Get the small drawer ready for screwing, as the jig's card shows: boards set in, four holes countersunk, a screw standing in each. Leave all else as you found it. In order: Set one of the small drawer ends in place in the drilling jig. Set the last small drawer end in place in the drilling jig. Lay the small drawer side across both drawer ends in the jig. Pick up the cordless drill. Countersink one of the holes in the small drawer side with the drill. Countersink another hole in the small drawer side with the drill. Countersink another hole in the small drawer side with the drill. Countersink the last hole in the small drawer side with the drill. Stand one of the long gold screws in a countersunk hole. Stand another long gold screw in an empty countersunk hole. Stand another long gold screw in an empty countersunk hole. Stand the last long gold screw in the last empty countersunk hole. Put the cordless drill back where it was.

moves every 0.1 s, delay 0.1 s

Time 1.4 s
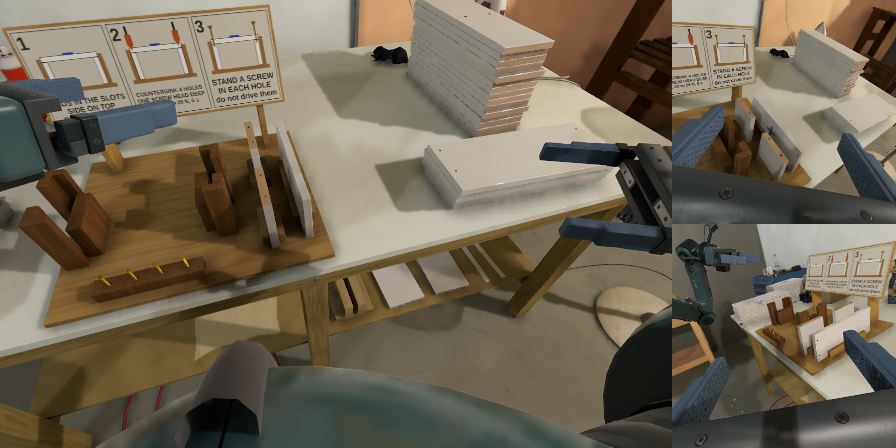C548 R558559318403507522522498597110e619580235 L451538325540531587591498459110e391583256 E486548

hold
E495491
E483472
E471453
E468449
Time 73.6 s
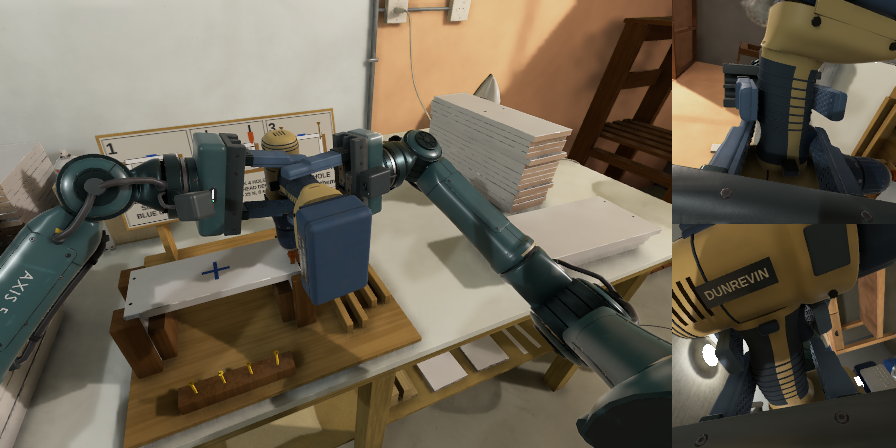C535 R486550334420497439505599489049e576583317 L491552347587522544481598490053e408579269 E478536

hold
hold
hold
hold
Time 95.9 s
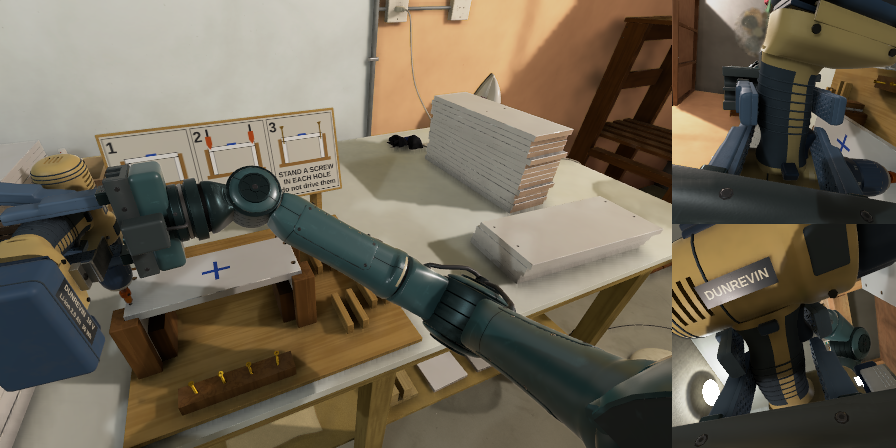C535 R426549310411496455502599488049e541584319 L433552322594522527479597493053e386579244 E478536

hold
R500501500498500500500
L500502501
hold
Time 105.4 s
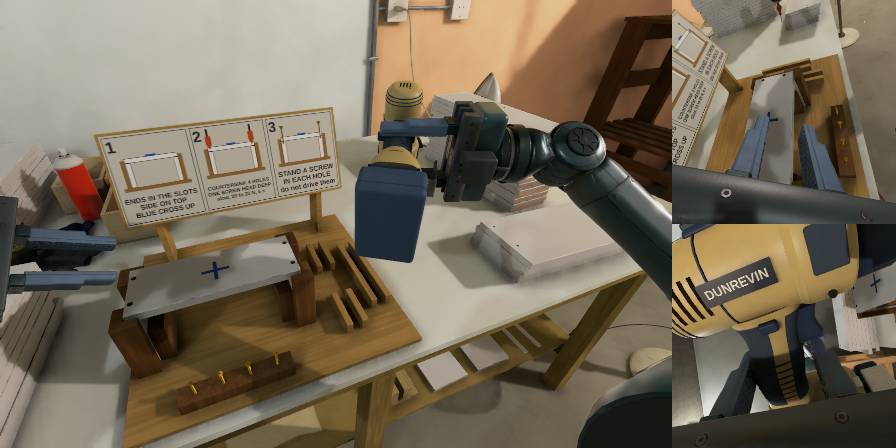C535 R519541347400500508500600506049e614576287 L440565321568552552528546416030e377570232 E478536

R553501519505515500500e504514473 L516515501485489498500
R554502518504516500500e503513475 L516516502485489497500
R554502517504516499500e501512477 L516516502485489497500
R555502517504516499500e500510481 L516516501485489498500
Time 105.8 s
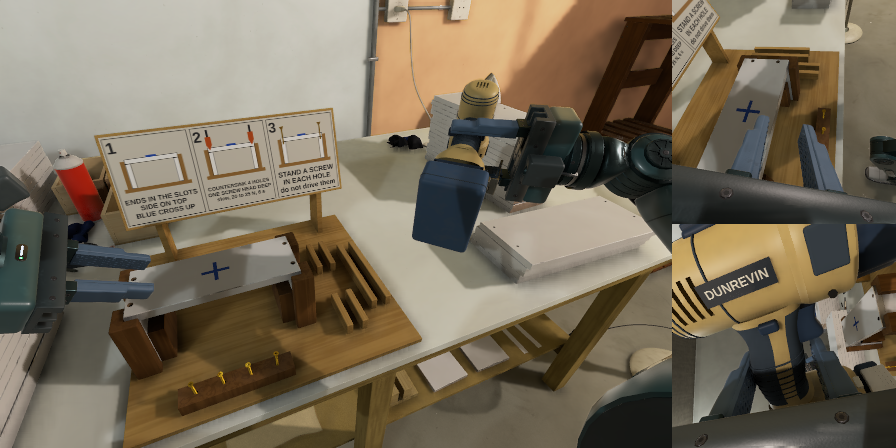C535 R542542355405500531504599512049e615582276 L447572323562561549543525413030e378570237 E478536

R556501517504517499500e500509482 L516515501485489498500
R556502516503518499500e499508484 L516514501486490497500
R555502515503518498500e499506486 L512510501489492498500
R555502514503519497500e500504487 L508508500493495499500
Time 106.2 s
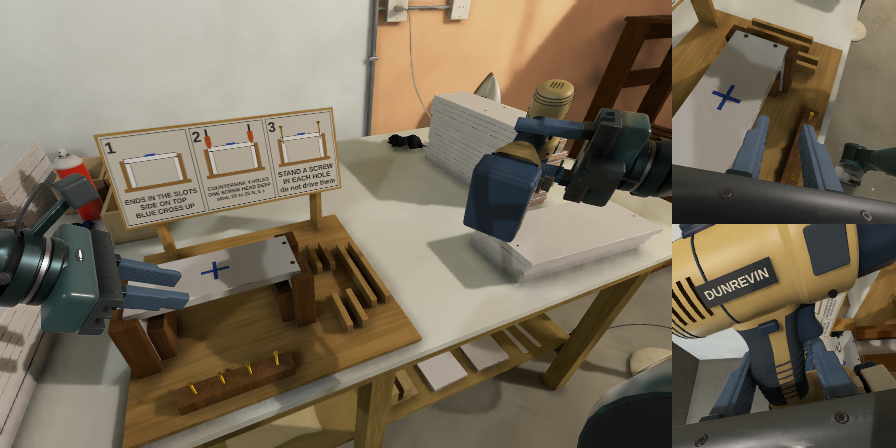C535 R567544362417500555509599514049e615585268 L454578323557569544557505418030e382571244 E478536

R555501513503519497500e500503488 L504504500497497500500
R553501512503519498500e500502490 L501501499499499500500
R552501511503519497500e501501491
R550501510502519496500e502500492
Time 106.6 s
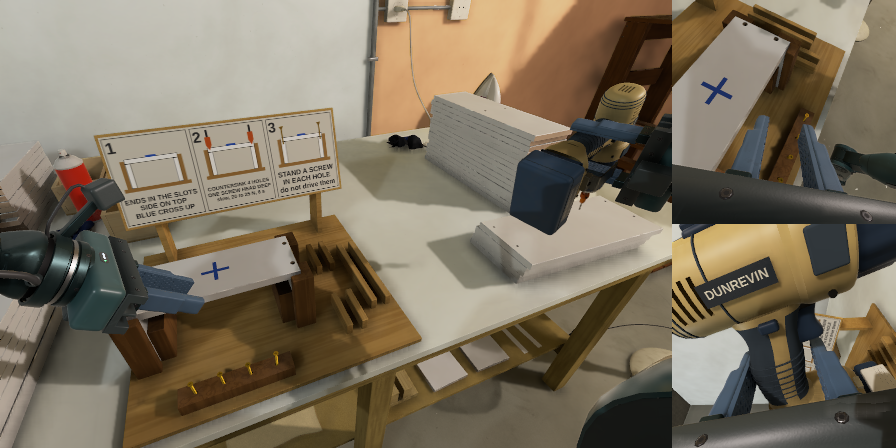C535 R591547368436500577516598513049e615587264 L456580324556571542560501420030e382571246 E478536

R548498508501519496500e503497493
R547496506501518495500e504495493
R545493504501518493500e505492494
R543491504501518492500e507490495
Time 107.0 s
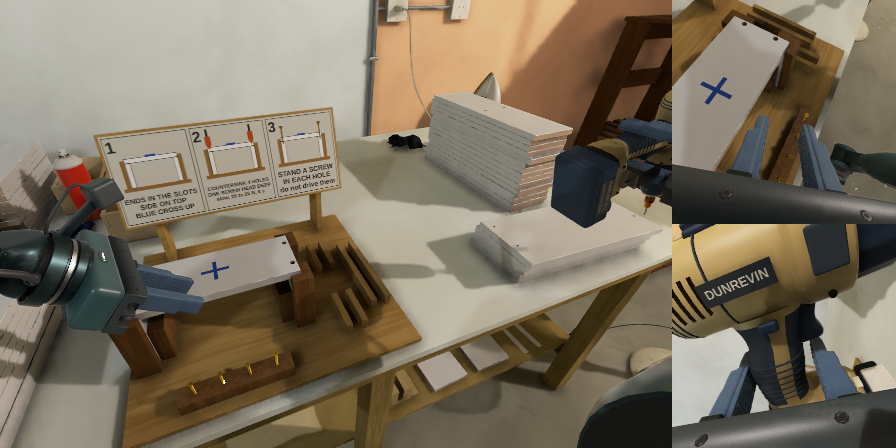C535 R612547372460503591526596508049e616585260 L456580324556571542560501420030e382571246 E478536

R541488502500517491500
R539487501499516490500
R538484500499516489500
R536483499499516489500
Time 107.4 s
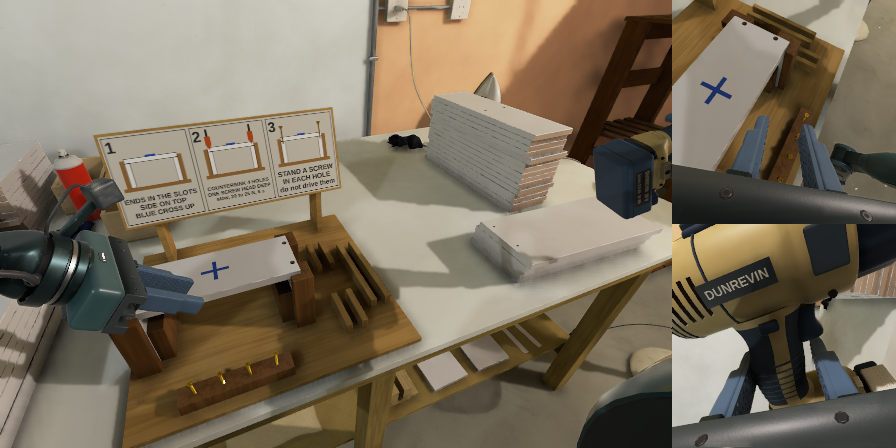C535 R630544373485508599538592498049e620579259 L456580324556571542560501420030e382571246 E478536

R534481497499516488500
R532480497498515487500
R531478496497515487500
R530477496497515487500
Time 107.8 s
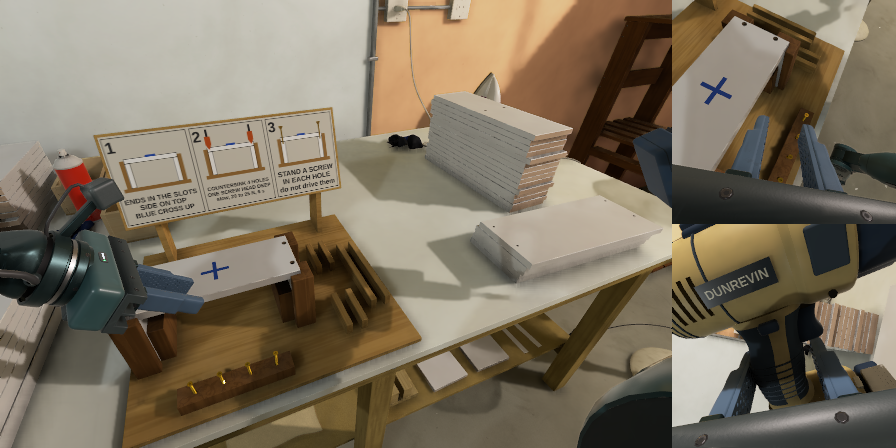C535 R646538372510512599551585484049e622574260 L456580324556571543560501420030e382571246 E478536

R529476495497514486500
R527476494496513486500
R524476493496512487500
R521478494496511488500
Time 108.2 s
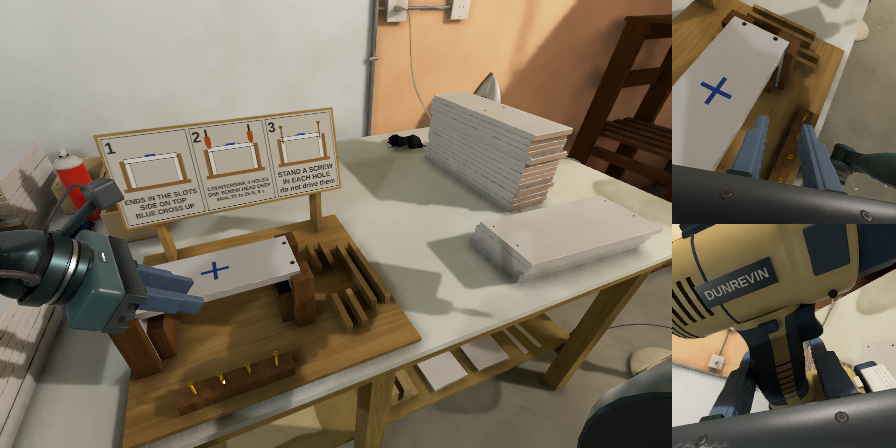C535 R659530370533514593560573468049e624568263 L456580324556571543560501420030e382571246 E478536

R516480495497510489500
R512483496497507491500
R506488497498504494500
hold
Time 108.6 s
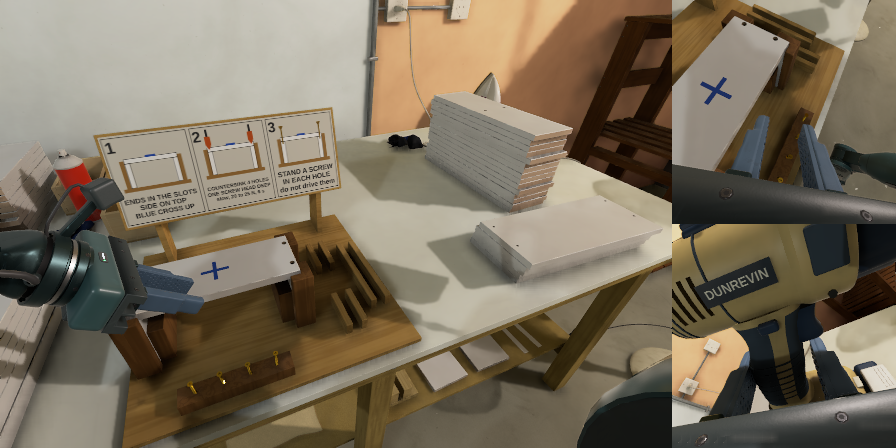C535 R666523369547513588564564457049e625564266 L456580324556571542560501420030e382571246 E478536

hold
hold
hold
R498496498499500497500
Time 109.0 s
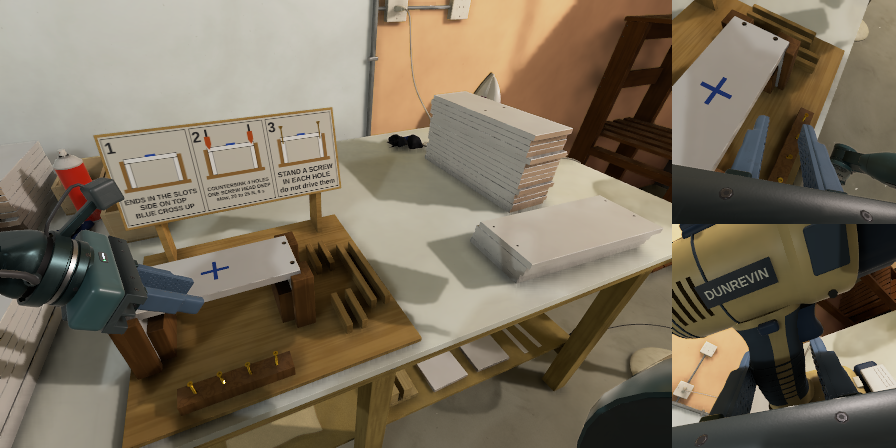C535 R666523369547513587564563456049e625564266 L456580324556571542560501420030e382571246 E478536

L498499499
L497499499
hold
hold
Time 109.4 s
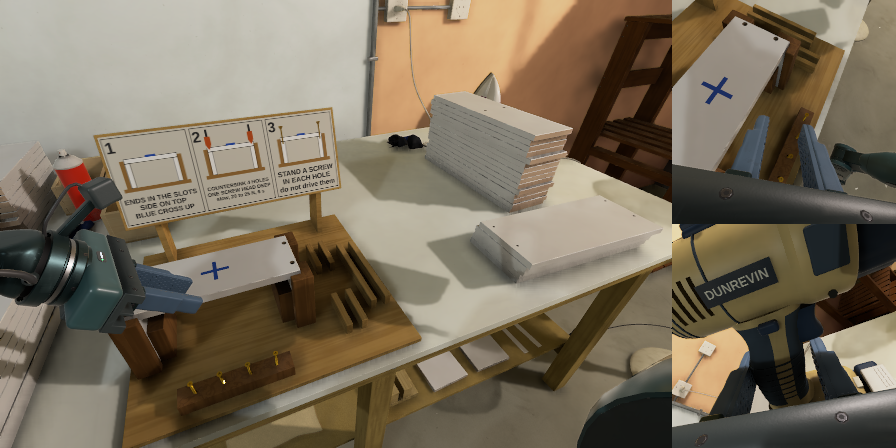C535 R666523369547513587565562456049e625564266 L455580324556571543560501420030e382571245 E478536

hold
L506505499
L515511500500500499500
L525516500
L531521500
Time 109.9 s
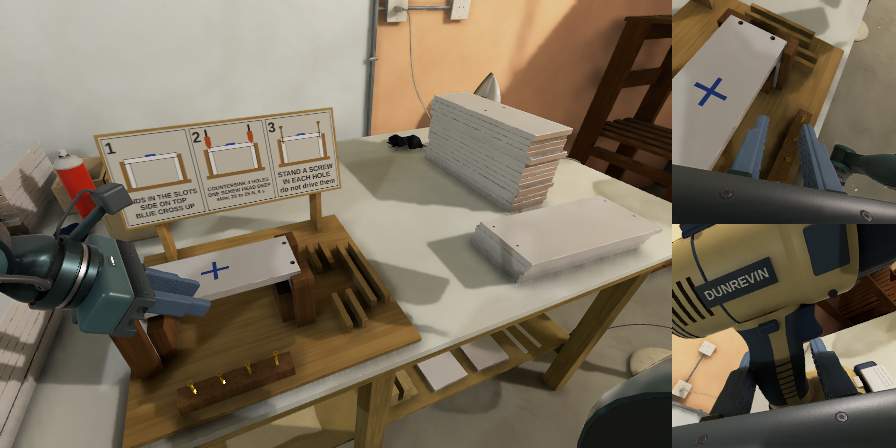C535 R666523369547513587565562456049e625564266 L460583324556571543560500420030e385574248 E478536

L534527501
L533531501
L526535500500500499500
L518536499
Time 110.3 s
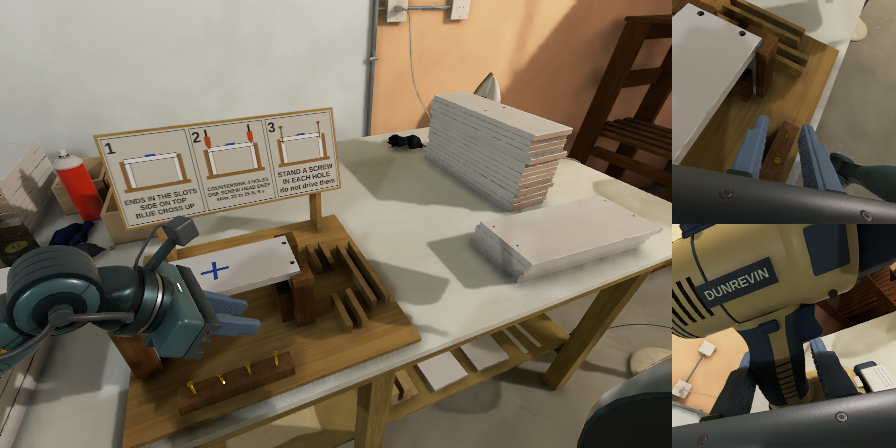C535 R666523369547513587565562456049e625564266 L475595324556571542560500420030e392582252 E478536

L509530499
L503522499
L500511499
L499503499
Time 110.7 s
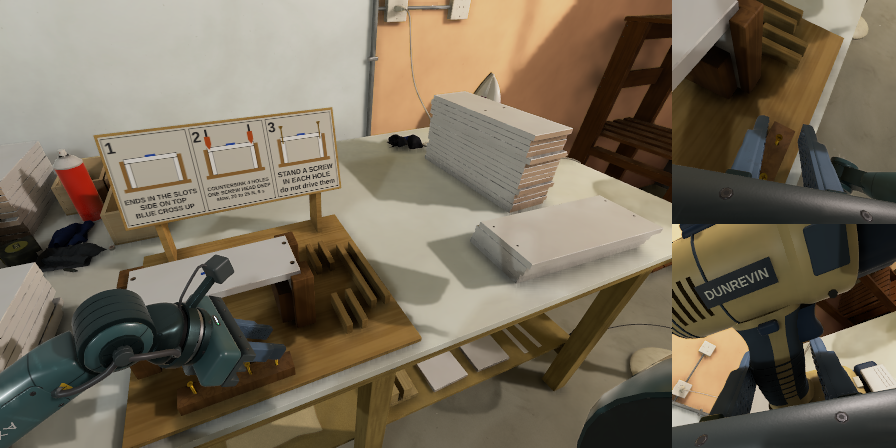C535 R666523369547513587565562456049e625564266 L479608324557571542560500420030e395586250 E478536

hold
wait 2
L499506500
L500513501
L500516501
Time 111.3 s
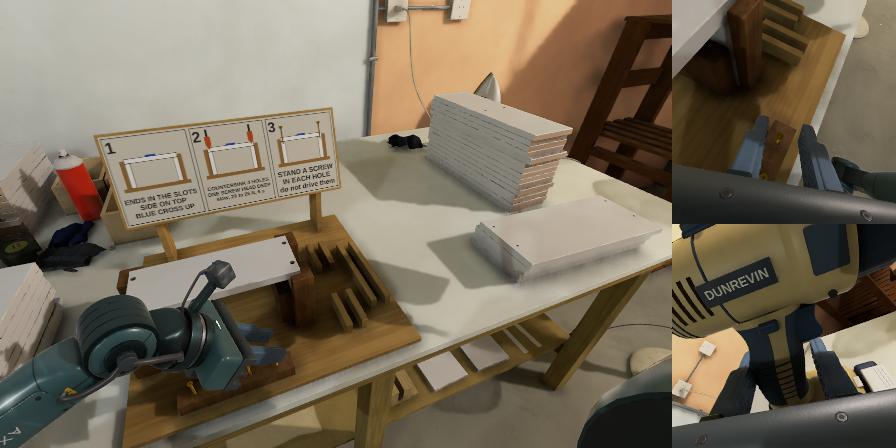C535 R666523369547513587565562456049e625564266 L479610325557571542560500420030e395587249 E478536

L500514500
L499509499
hold
hold
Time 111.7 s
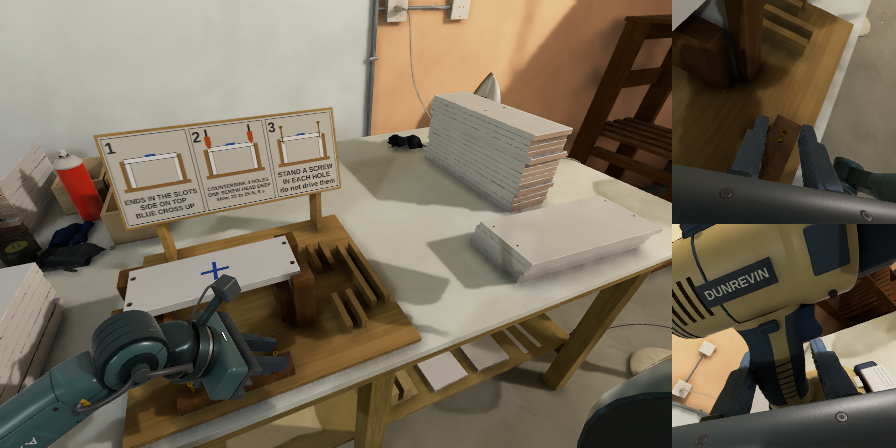C535 R666523369547513587565562456049e625564266 L479615325557571542560500420030e396589248 E478536

L499499499500500500470
hold
hold
hold
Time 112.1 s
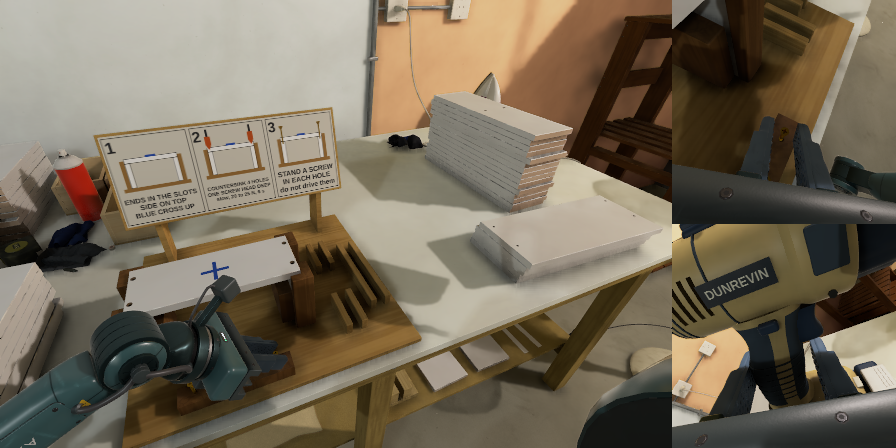C535 R666523369547513587565562456049e625564266 L479615325557571542560500420011e396589248 E478536

hold
hold
hold
hold
L500490500
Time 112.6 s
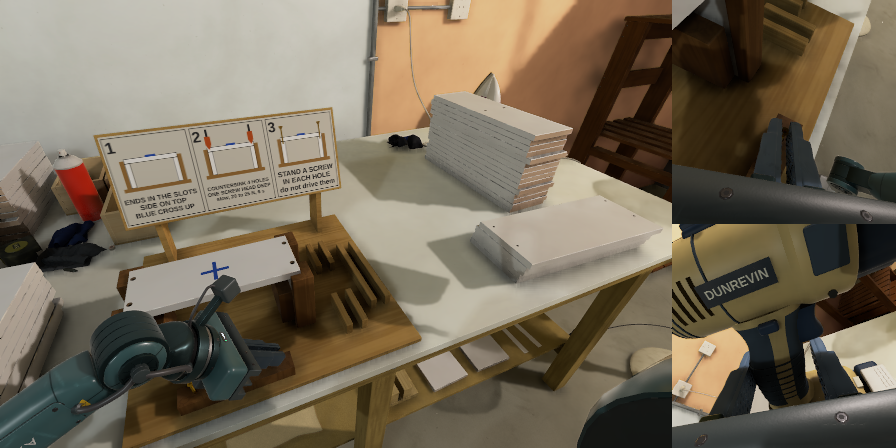C535 R666523369547513587565562456049e625564266 L479615325557571542560500420007e396589248 E478536

L500479500
L499466499
L499456499
L499450499
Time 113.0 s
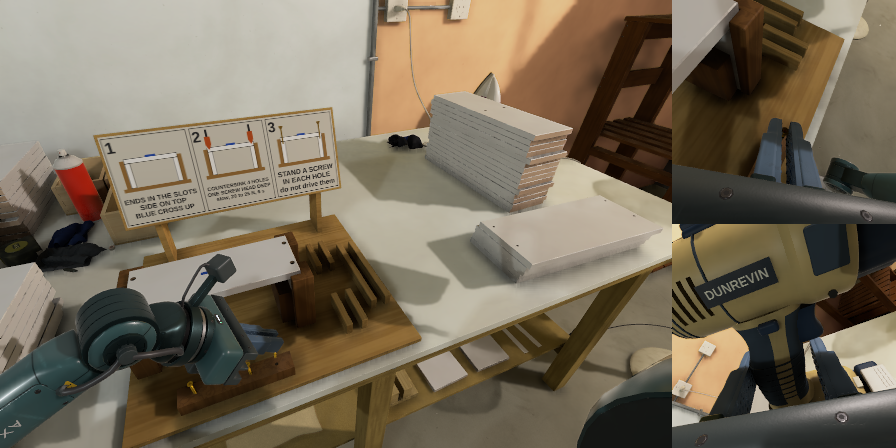C535 R666523369547513587565562456049e625565266 L479601325557571542560500420007e395584253 E478536

L499449501
L499454512
L499461525
R499496499 L498476538
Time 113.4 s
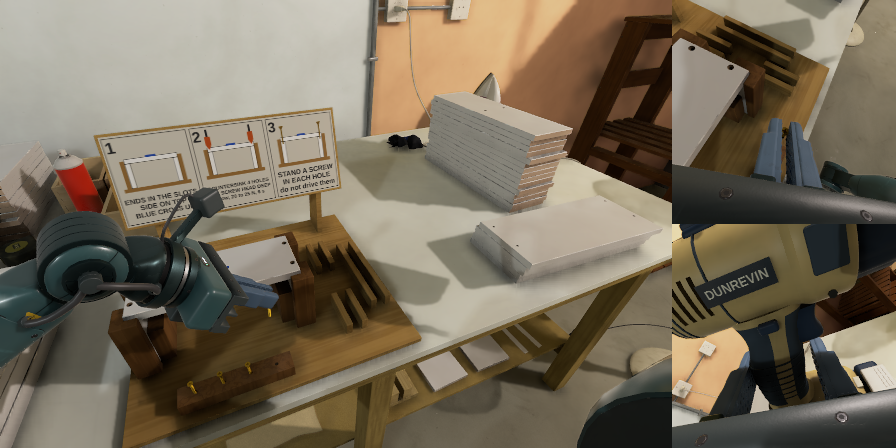C535 R666523369547513587565562456049e625565266 L479581331557571542560500420007e396574263 E478536

L498490547
L498498551
L498500552
L498501550
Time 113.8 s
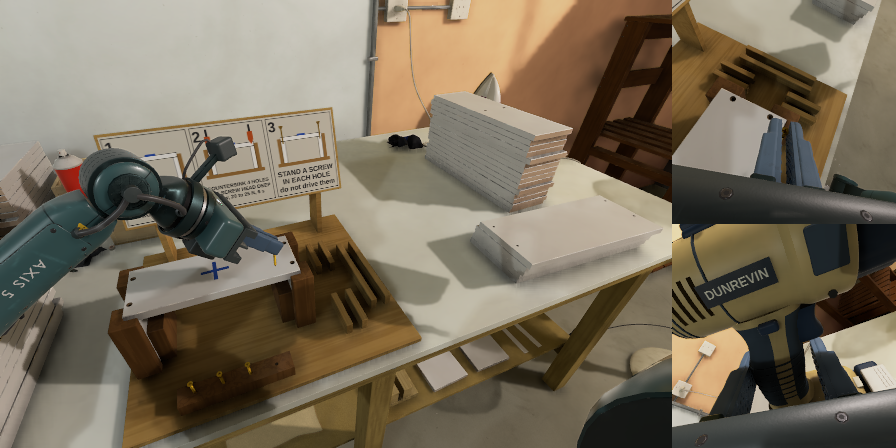C535 R666523369547513587565562456049e625564266 L479578352557571541559499420007e406568273 E478536

L498503546
L498508532
L497513518
L497510507
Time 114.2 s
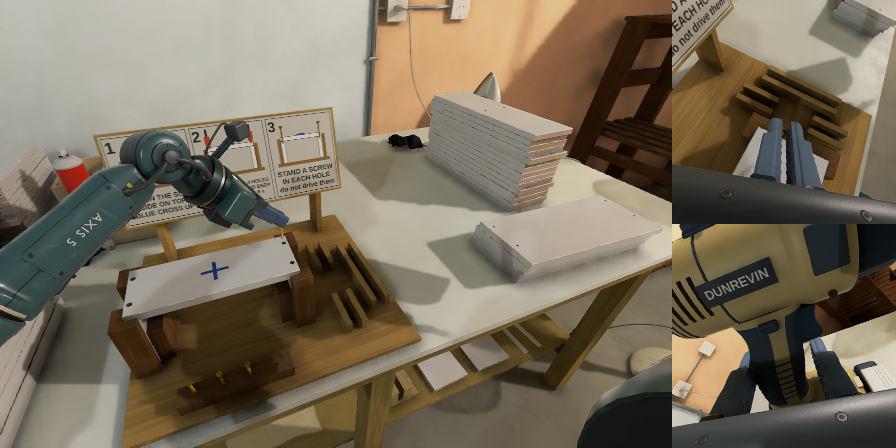C535 R666523369547513587565562456049e625564266 L478582367557571542560499420007e414564279 E478536

L498504501
hold
hold
L499503500502500498500
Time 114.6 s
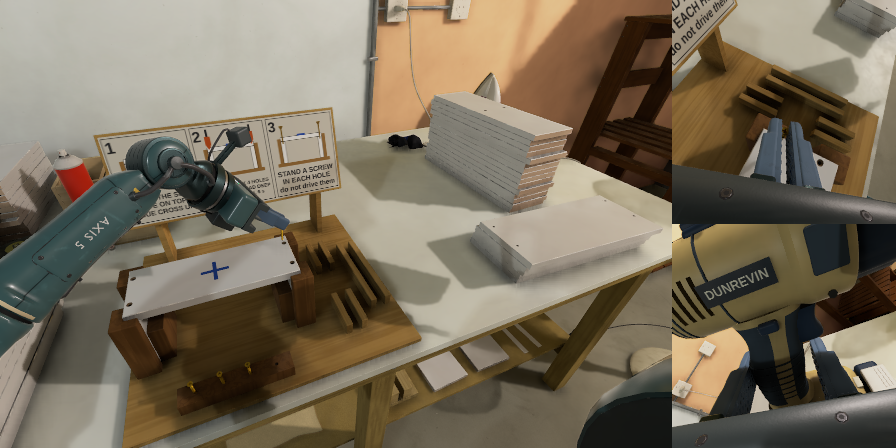C535 R666523369547513587565562456049e625564266 L478583368557571542560500420007e415565279 E478536

L499505500504500497500
L499506500
L499506499
L499505499
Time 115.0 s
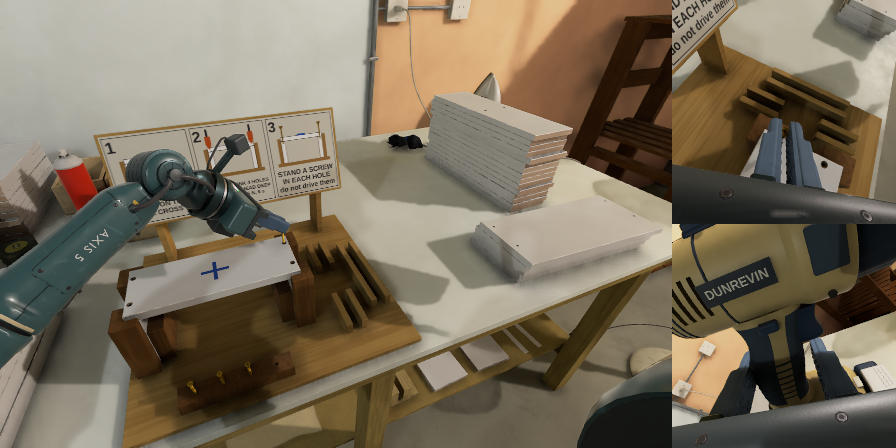C535 R666523369547513587565562456049e625564266 L478585368559568545560501420007e414568278 E478536

hold
hold
hold
L499503499
L499508499
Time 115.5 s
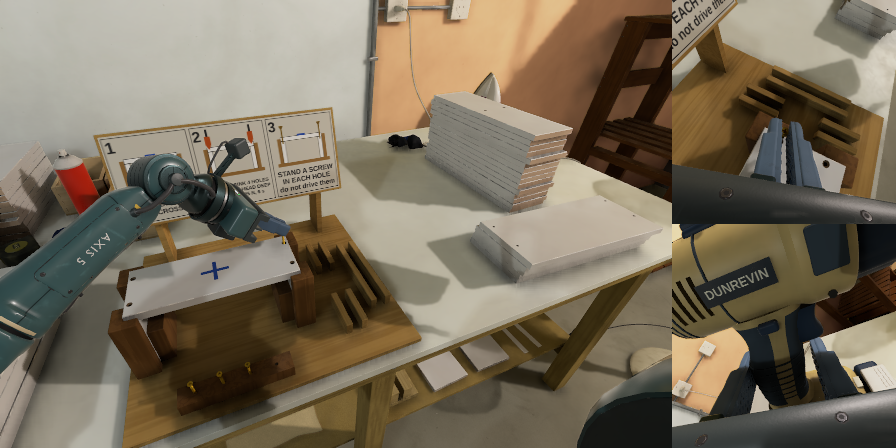C535 R666523369547513587565562456049e625564266 L478586368558568545560501420007e414568278 E478536

L499511499
L499510499
hold
hold
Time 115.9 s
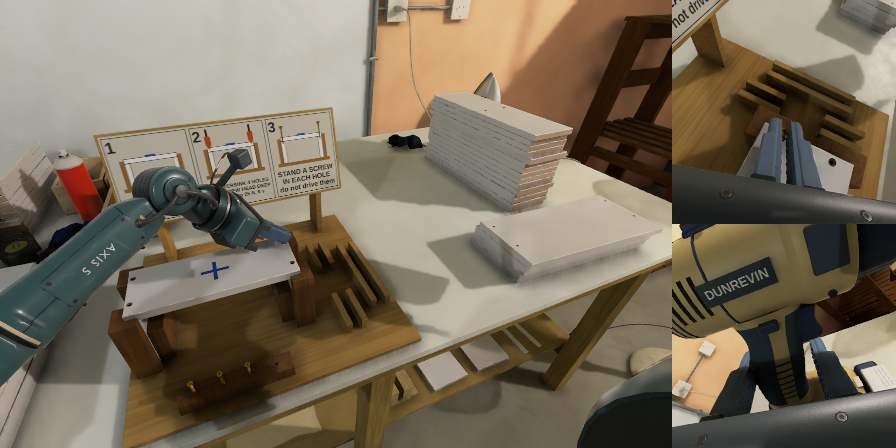C535 R666523369547513587565562456049e625564266 L478590368559568545560501420007e414570277 E478536

hold
L499501499500500500524
hold
L499500500
hold
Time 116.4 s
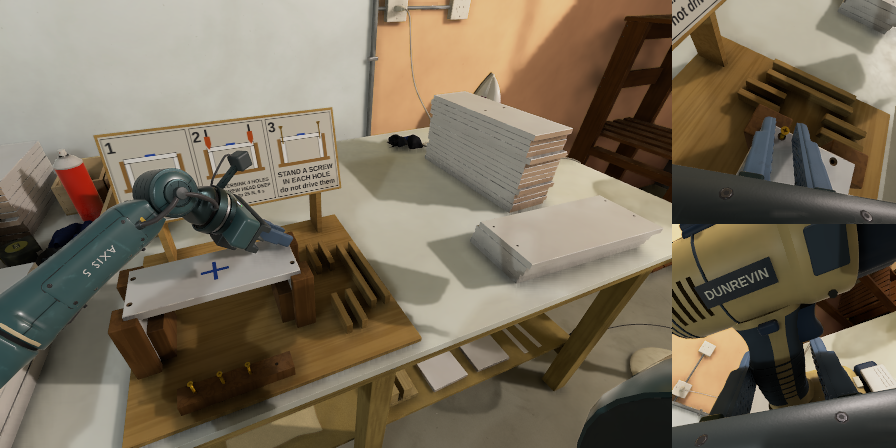C535 R666523369547513587565562456049e625564266 L478591368558568545560501420027e414570277 E478536

hold
hold
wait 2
L499497499
L499489499
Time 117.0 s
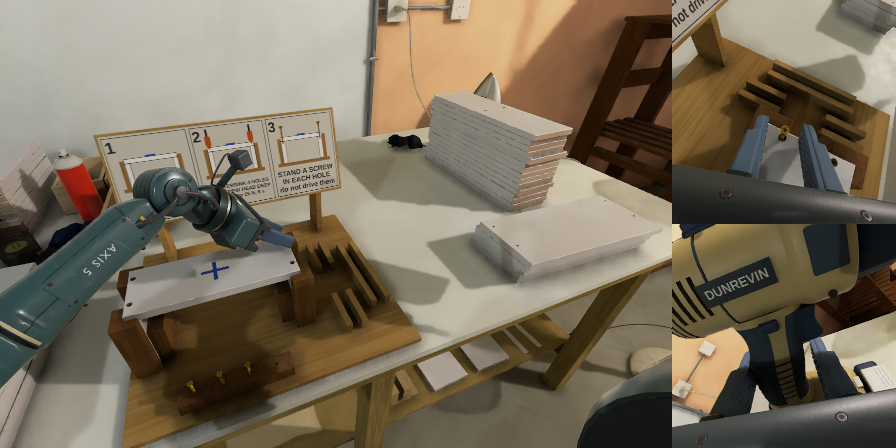C535 R666523369547513587565562456049e625564266 L478591368558568545560501420031e414570277 E478536

L499481496
L496478485
L493479471499500500500
L491486458
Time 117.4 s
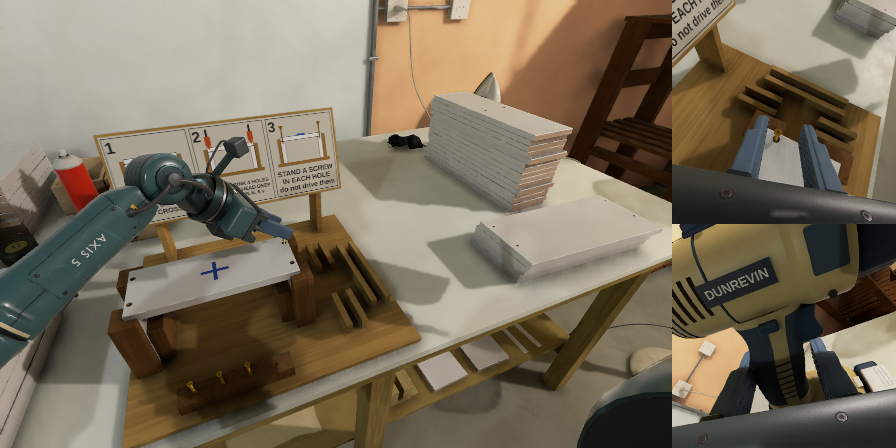C535 R666523369547513587565562456049e625564266 L478583364558568545560501420031e409568275 E478536

L490495450499500501500
L489500446
L489501446499501501500
L489504446498501501500
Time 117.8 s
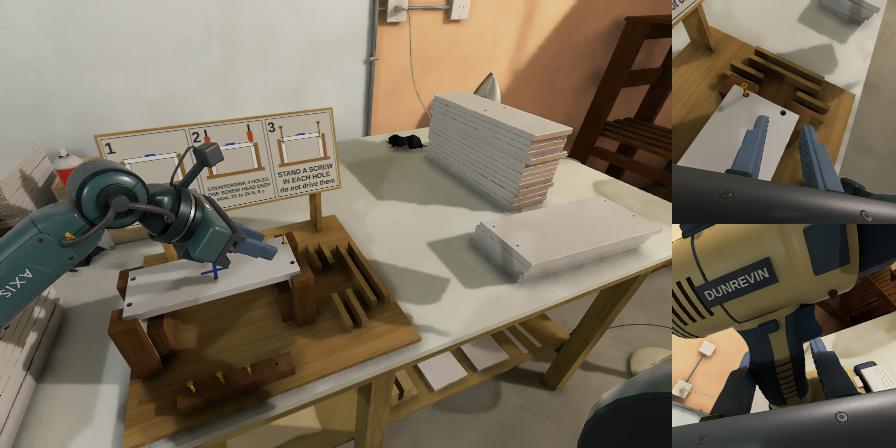C535 R666523369547513587565562456049e625564266 L474580342557569544560501420031e395572263 E478536

L490509449
L492524459
L494539472499500500500
L496547485
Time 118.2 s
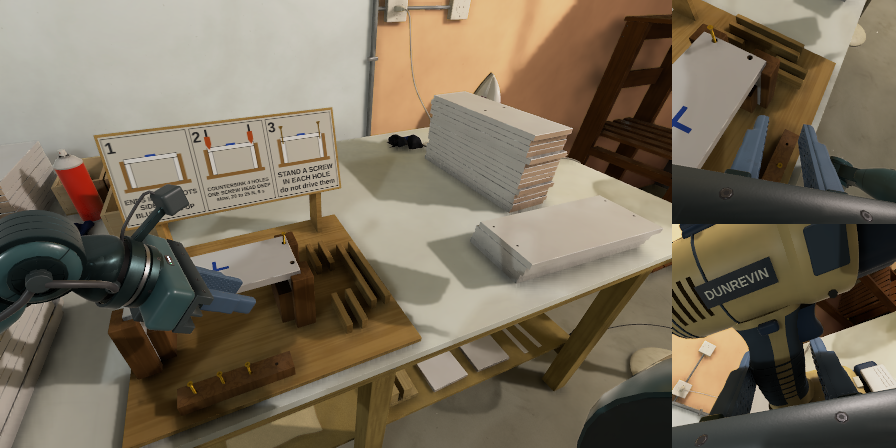C535 R666523369547513587565562456049e625565266 L470588323557570543560501420031e388577249 E478536

L498547495499501500500
L499538499
L499527499
L499514499
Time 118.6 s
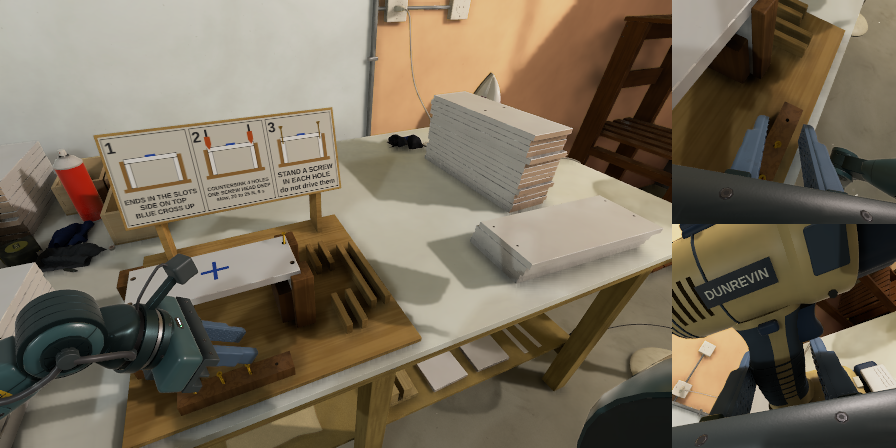C535 R666523369547513587565562456049e625564266 L470606321557571542559500420031e389584243 E478536

L499504499
hold
hold
L498506498
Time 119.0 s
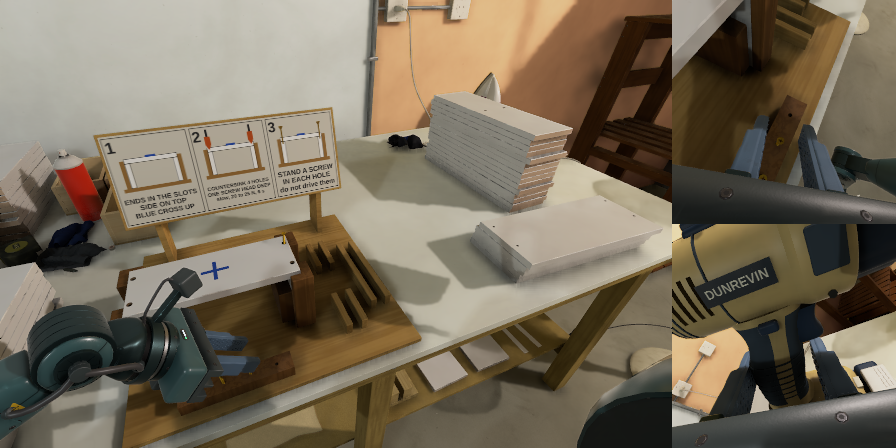C535 R666523369547513587565562456049e625564266 L470608321557571542559500420031e389584243 E478536

L498513498
L498516498
L499514499
L499509499
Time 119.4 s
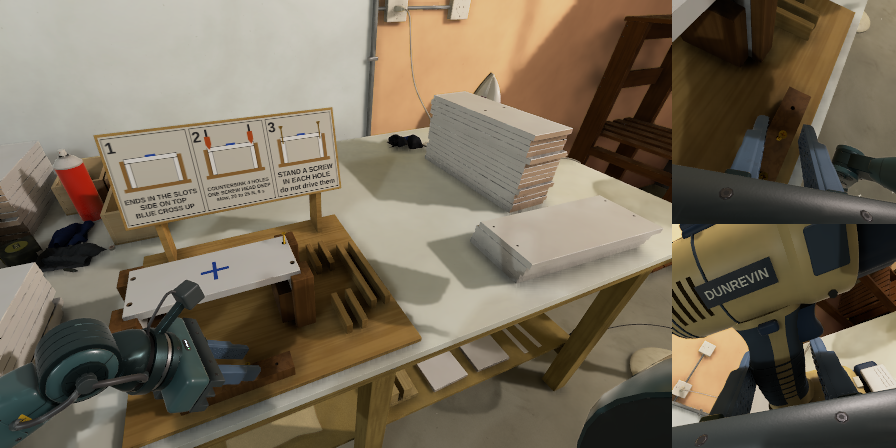C535 R666523369547513587565562456049e625564266 L469614320557571542559500420031e389586241 E478536

hold
hold
L499499500500499501469
hold
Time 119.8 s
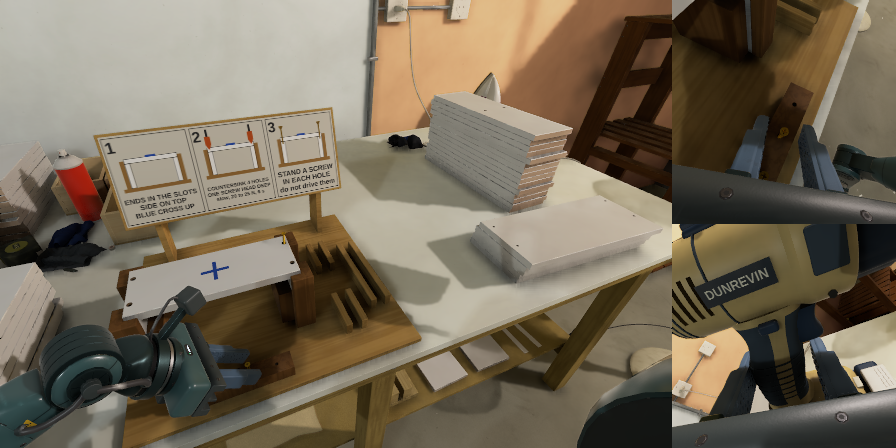C535 R666523369547513587565562456049e625564266 L469615320556571542560500420030e389587241 E478536

hold
hold
hold
hold
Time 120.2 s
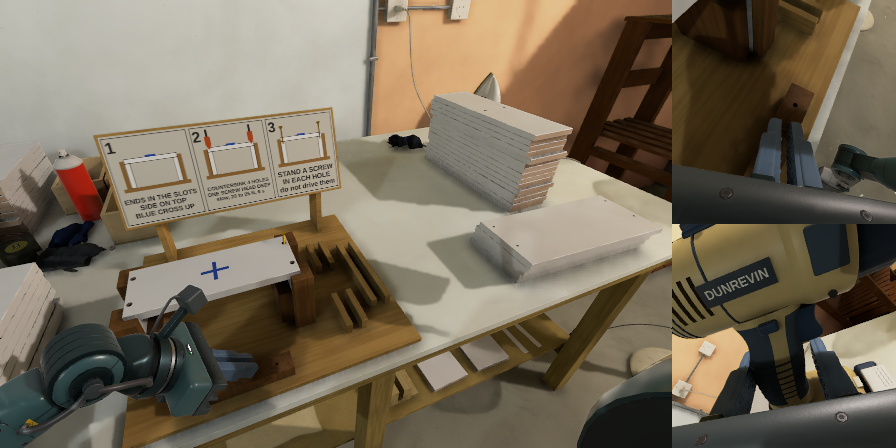C535 R666523369547513587565562456049e625564266 L469615320556572542560500420007e390587241 E478536

hold
hold
L499491499
L499481499
L499469499
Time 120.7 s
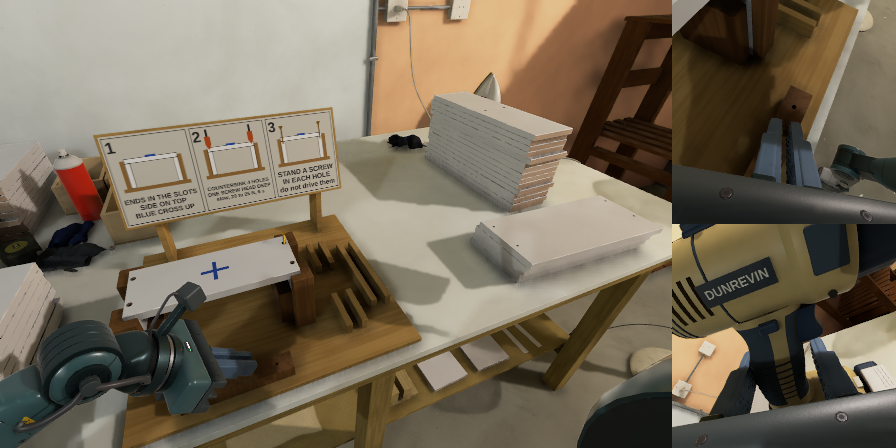C535 R666523369547513587565562456049e625565266 L469611320556572542560500420007e389585242 E478536

L499460499
L500454499
L500452500
L502454507
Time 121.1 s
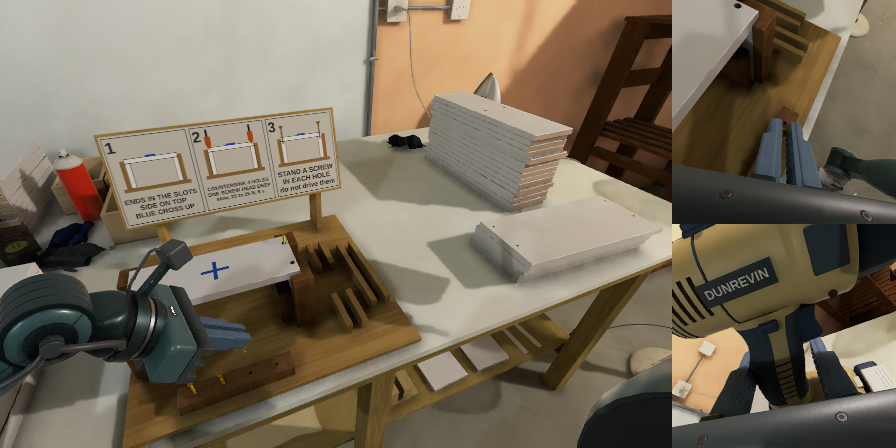C535 R666523369547513587565562456049e625564266 L469592321556572542560500420007e387578248 E478536

L506458515
L512471528
L516486538501500499500
L518496543
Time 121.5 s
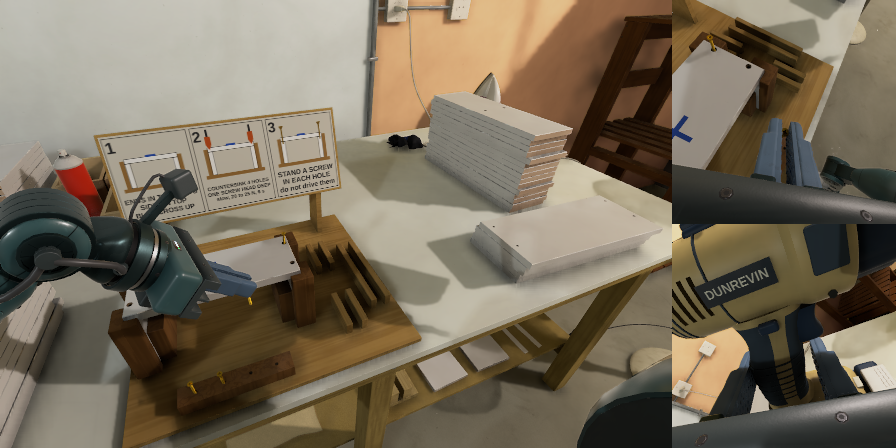C535 R666523369547513587565562456049e625564266 L474579332556572542560500420007e394571262 E478536

L518499545
L517501543
L515504538
L510509527
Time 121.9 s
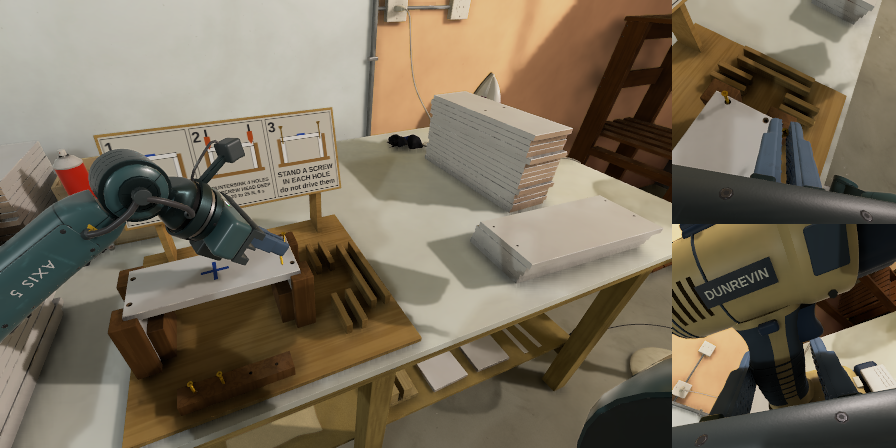C535 R666523369547513587565562456049e625564266 L483579351556571542560500420007e406568274 E478536

L504513515
L500509505
L499503500
L499500499
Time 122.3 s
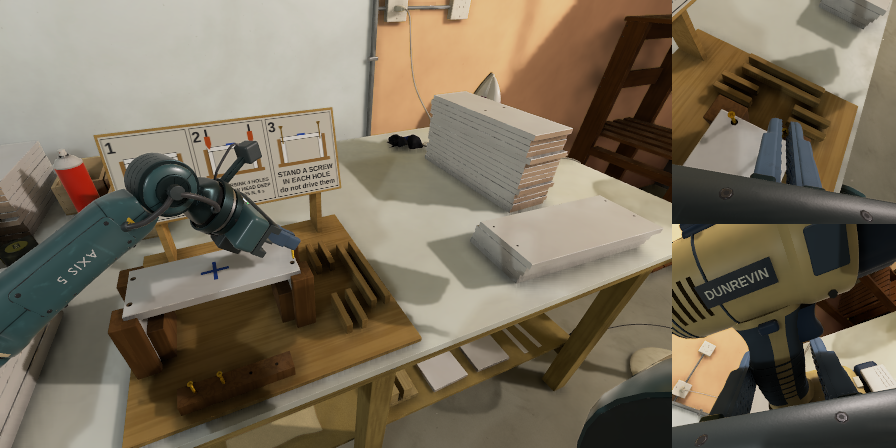C535 R666523369547513587565562456049e625565266 L484583355556571543560500420007e409569275 E478536

hold
hold
L498501499498500501500
L498503500497500502500
L499503500497500502500
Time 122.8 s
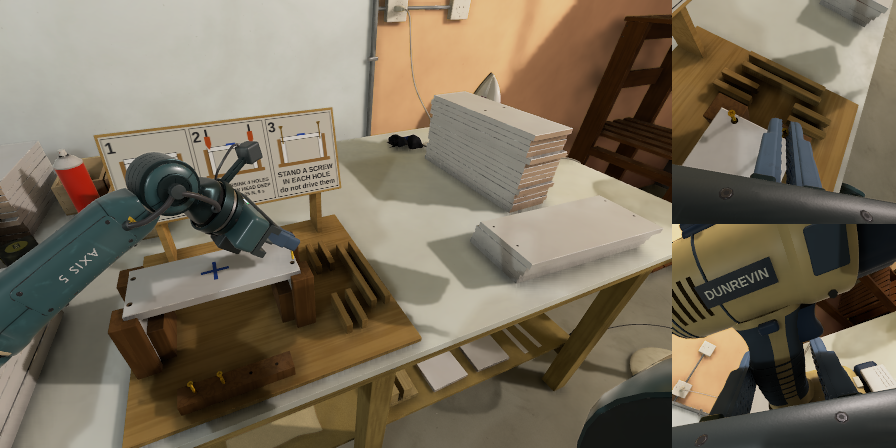C535 R666523369547513587565562456049e625564266 L484584355555573541560499420007e410568276 E478536

L498503500498500502500
L498504499499500501500
L498505499
hold
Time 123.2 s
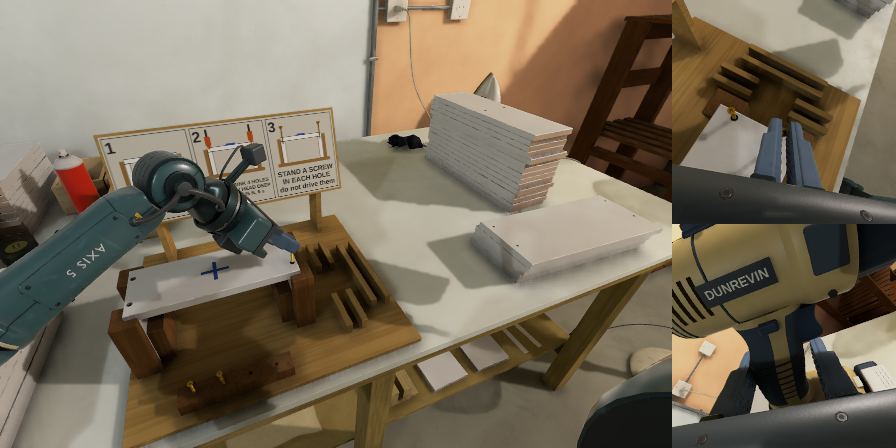C535 R666523369547513587565562456049e625564266 L484586355554575539560499420007e411568276 E478536

L499501500
hold
hold
L499504499
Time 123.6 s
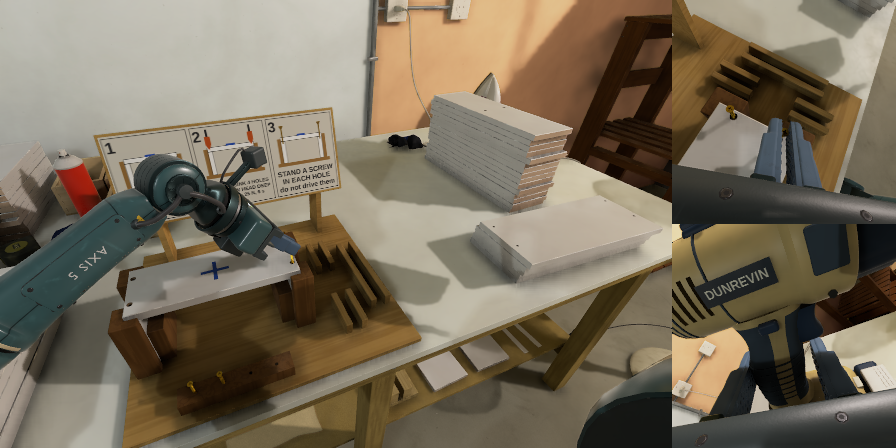C535 R666523369547513587565562456049e625565266 L484586355554575539560499420007e411568276 E478536

L499508499
L499510499
L499509499
L498506499
